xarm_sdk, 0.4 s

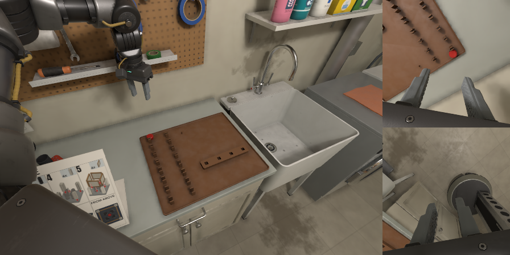R 340 -391 1198, 0 0 -100, -94 -33 0, 30. L 553 442 1191, 1 0 -100, -2 100 0, 51. Base. Head 25 46. Camera 123 34 1589, 63 29 -72, 42 -91 0
right.set_servo_cartesian([340.5, -391.3, 1198.1, 179.9, 0.1, -70.7])
right.set_gripper_position(231)
left.set_servo_cartesian([552.8, 442.3, 1190.6, -179.9, 0.3, -178.6])
left.set_gripper_position(391)
base.move(0.0, 0.0, 0.0)
head.move(24.6, 45.9)

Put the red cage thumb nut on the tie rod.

right.set_servo_cartesian([340.7, -391.3, 1198.0, 179.9, 0.2, -70.7])
left.set_servo_cartesian([553.6, 445.0, 1180.9, -179.9, 0.3, -178.6])
head.move(24.6, 46.0)
